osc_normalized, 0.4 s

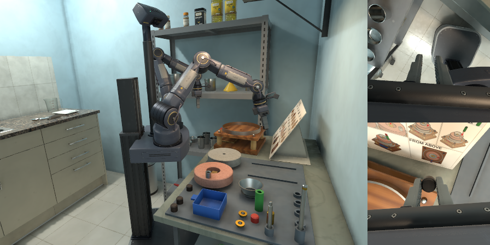R 596 -106 169, 26 -3 -97, -8 -100 1, 25. L 252 335 211, 0 0 -100, 7 -100 0, 22. Base. Camera 180 -1244 503, -2 97 -25, 100 1 -5

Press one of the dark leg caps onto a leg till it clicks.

[0.119, 0.578, 0.072, 0.004, -0.003, 0.012, 0.99, 0.000, 0.003, -0.001, 0.000, 0.000, 0.000, 0.61, 0.000, 0.000, 0.000]
